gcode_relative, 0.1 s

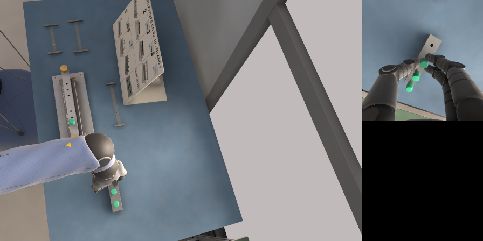R 775 -531 923, -1 0 -100, 73 69 0, 9, tips 0 -17 177, 15 15 179, -15 15 179. Base. Camera 876 -682 2002, 13 36 -93, 99 6 16

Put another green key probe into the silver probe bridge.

G91 G1 X0.0 Y0.0 Z0.0 A0.0 B0.0 C0.0 S0.0
M100 (thumb) 0.0 4.2 -1.9
M100 (index) 0.0 -3.0 -1.6
M100 (middle) 0.0 -3.0 -1.3
